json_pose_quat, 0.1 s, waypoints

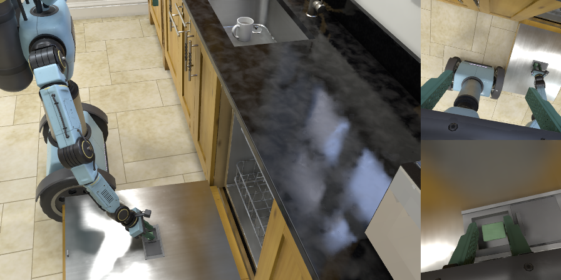R 293 -544 34, 55 0 -83, 0 -100 1, 38. L 416 -69 836, 0 0 -100, 0 -100 0, 110. Camera 220 -1537 1504, 21 69 -69, 97 -25 5
{"right": {"position": [0.293, -0.544, 0.034], "rotation": [0.002, 0.957, 0.001, 0.289], "gripper": 0.038}, "left": {"position": [0.416, -0.069, 0.836], "rotation": [0.000, 1.000, 0.001, 0.000], "gripper": 0.110}}

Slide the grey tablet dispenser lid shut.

{"right": {"position": [0.293, -0.543, 0.039], "rotation": [0.003, 0.958, 0.002, 0.288]}, "left": {"position": [0.416, -0.069, 0.837]}}
